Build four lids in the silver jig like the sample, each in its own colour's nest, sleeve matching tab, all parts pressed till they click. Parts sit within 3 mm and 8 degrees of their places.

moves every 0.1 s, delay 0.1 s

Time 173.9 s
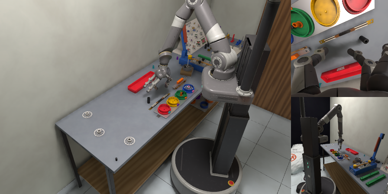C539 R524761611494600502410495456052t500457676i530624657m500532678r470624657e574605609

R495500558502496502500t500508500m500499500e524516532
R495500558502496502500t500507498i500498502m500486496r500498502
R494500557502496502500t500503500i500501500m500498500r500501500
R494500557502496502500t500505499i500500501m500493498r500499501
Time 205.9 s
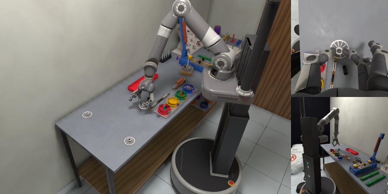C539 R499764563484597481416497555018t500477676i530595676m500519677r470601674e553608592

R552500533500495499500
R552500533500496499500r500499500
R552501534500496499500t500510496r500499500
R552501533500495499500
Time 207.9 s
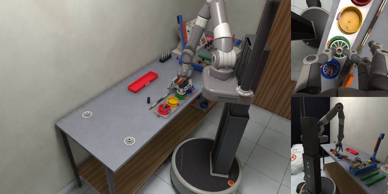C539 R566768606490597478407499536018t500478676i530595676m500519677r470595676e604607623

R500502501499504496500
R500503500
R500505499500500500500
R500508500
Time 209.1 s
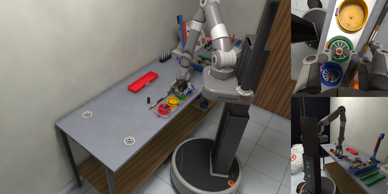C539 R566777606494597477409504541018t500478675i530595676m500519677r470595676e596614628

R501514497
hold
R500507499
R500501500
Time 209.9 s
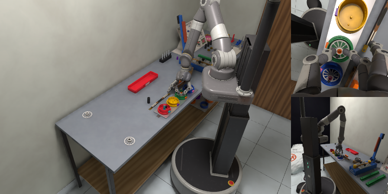C539 R566775607493597477409503541018t500478675i530595676m500520677r470595676e598613627

Rt500508498m500485495r500499500
hold
hold
hold
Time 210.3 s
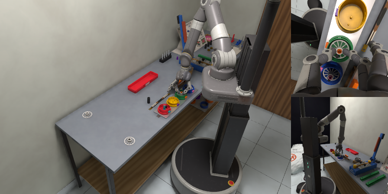C539 R566775607494597477409504541018t500477675i530595676m500519677r470594676e598613627

hold
R500501500t500505499m500493498
R500503500t500500499m500499500
Rt500498500m500501500
Rt500497500m500502500
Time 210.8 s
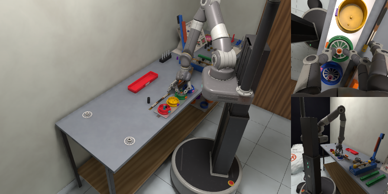C539 R566776607494597477409504541020t500477676i530595676m500520678r470594676e597614627

Rt500496500m500504500
R500499500t500492500i500508496m500509500r500509496
R500494500t500491500i500517491m500513500r500516491
R499489499t500490500i500517491m500514500r500517491
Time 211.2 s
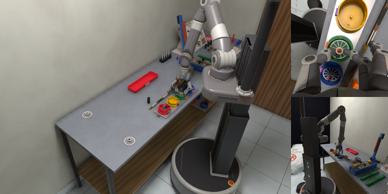C539 R566775607494597477409504541029t500472675i530599674m500524678r470598674e598613627

R494484497501498500500t500491500i500516490m500511500r500516490
R485481495502495499500t500496500i500514489m500502500r500513491
R469484490503490498500t500499500i500511491m500498500r500512491
R455491486505486498500t500501500r500509493e459493481
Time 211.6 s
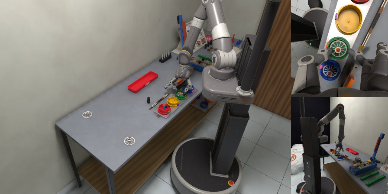C539 R561768605496598479407504536049t500464676i530619662m500536678r470617663e593606620

R447496484506483499500i500504497m500498500
R446498483506483499500r500502498
R445499483507483500500i500501499
R444500483507482501500
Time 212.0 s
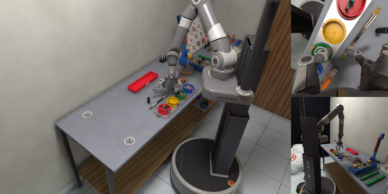C539 R538766598502599487401504511045t500465676i530625657m500533678r470624658e571606609

R444500482507482501500
R444499482507482501500i500503497e464509476
R444499482507482502500
R445500483507482503500
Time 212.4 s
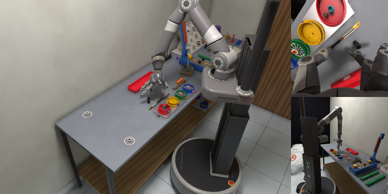C539 R513766590503600499401503483045t500465676i530622660m500533678r470624657e555610598

R445500483507482503500
R445500483506482503500
R445500483506481504500
R445500483506481505500
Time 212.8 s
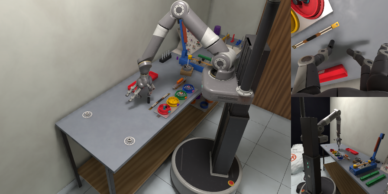C539 R488766582498600508410502456045t500465676i530622659m500533678r470624657e542617589

R445500483506482505500
R445500483505482506500e481519485
R445500483505482506500e482520487
R445500484505482506500
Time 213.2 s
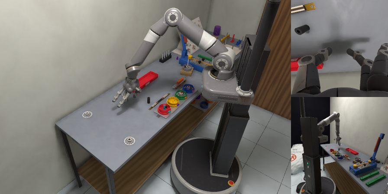C539 R463766574488598515426501433045t500465676i530622659m500533678r470624657e533626581

R445500484504482507500
R445500484504481507500
R445499484503481508500
R445500484503481508500
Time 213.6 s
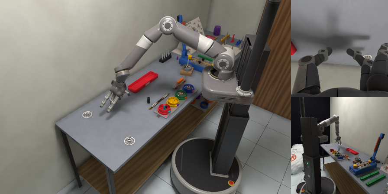C539 R441766568477596516445501416045t500465676i530622659m500533678r470624657e528634577

R444500486502481508500
R444501486502482508500
R445502486501482508500
R446503485500481508500
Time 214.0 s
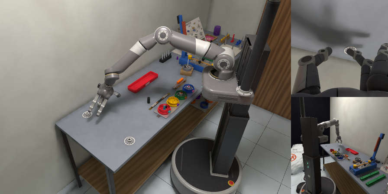C539 R413766559462592510474500403045t500465676i530622659m500533678r470624657e520654573

R453507489500484508500
R462512492500487507500
R473516495500489506500
R486520499500492505500
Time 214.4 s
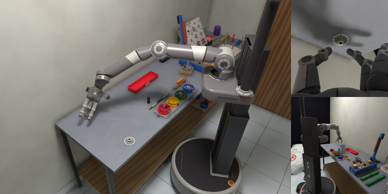C539 R394770553453589500498499400045t500465676i530623659m500533678r470624657e517675567

R495516502500495504500
R499507502
R500501501
hold
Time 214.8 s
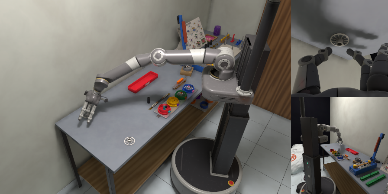C539 R391776553450587497504499400045t500465676i530623659m500533678r470624657e517679568

hold
hold
hold
hold
R501506500t500504500i500502498m500496500
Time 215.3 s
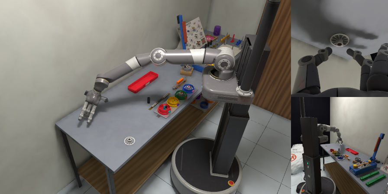C539 R391776553450586497504499400045t500465676i530623659m500533678r470624657e517679568

R501512500
R501514499t500504500m500496500
R500510500t500504500m500496500
R500506500t500504500m500496500
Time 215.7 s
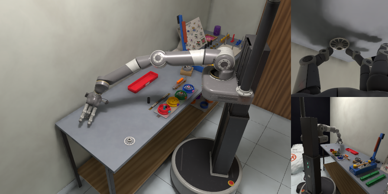C539 R392781553450587497504499400037t500469675i530622660m500529678r470624657e517683567

R500503500t500504500m500496500
Rt500504500m500496500
Rt500504500m500496500
Rt500504500m500496500
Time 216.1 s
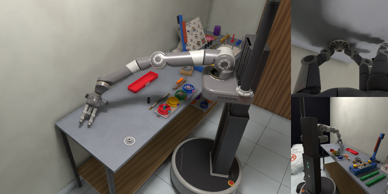C539 R392782553450587497504499400027t500473675i530621660m500524678r470624657e517684566

Rt500504500m500496500
Rt500504500m500496500
Rt500504500m500496500
R500498500t500501500m500499500
R500490500499501500500t500503499i500501499m500494498r500497503
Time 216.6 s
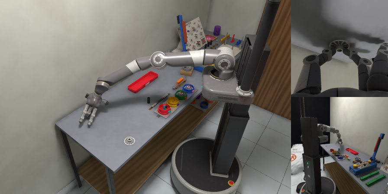C539 R392781553450587497504499400021t500477676i530621660m500521678r470624657e517684566

R501480499500503500500t500506498i500497502m500489496r500493506
R508471499500508500500t500508497i500493505m500487495r500493506
R516467499500513499500i500492506m500487495r500492506e502450509
R525472501500515499500t500508497i500495504r500492506e505446505
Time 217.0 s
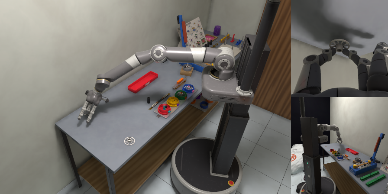C539 R395770553450586502492498400018t500477675i530611668m500518677r470617663e517668570

R533484501500515500500t500509497i500498501m500487496r500492506
R538491500500515500500r500492505e507448483
R543494501500517499500m500488496r500492505e509451472
R547496502500518499500i500502498r500492505e510457469
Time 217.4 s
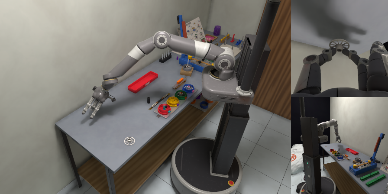C539 R412764554451586514469498405017t500477675i530604673m500518677r470608670e521644563

R551499502500519499500r500492505e511464469
R555500502500522499500r500492504
R558501501500523498500
R559501501501523498500
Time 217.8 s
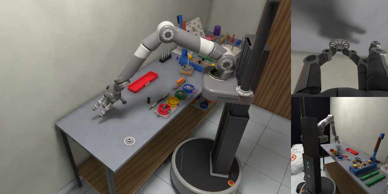C539 R436764556458587528440497420017t500478675i530602674m500518677r470598675e527628549

R559501502501523499500r500496501
R558501501501523499500
R559501501501523499500e511486486
R559501502500523499500e510487490
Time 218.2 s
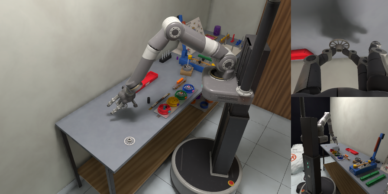C539 R463764558470586541416497445017t500478675i530602674m500518677r470594676e533619539

R559501502500523499500e510488491
R559501501500523498500
R558501501500523498500
R558501502500523499500
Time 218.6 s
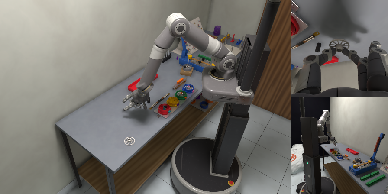C539 R489764560487587548403497478017t500478675i530602674m500518677r470594676e538614536

R558501502500523499500
R559502502500523498500
R556502502500522499500
R552504502500521499500
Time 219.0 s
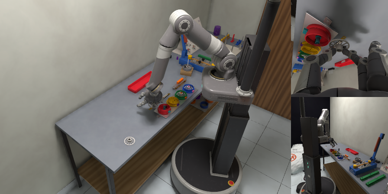C539 R516764562503587550401497512017t500478675i530602674m500518677r470594676e542610535

R543506502500517499500
R528510501500512499500
R515510500500507498500
R506506500500503499500
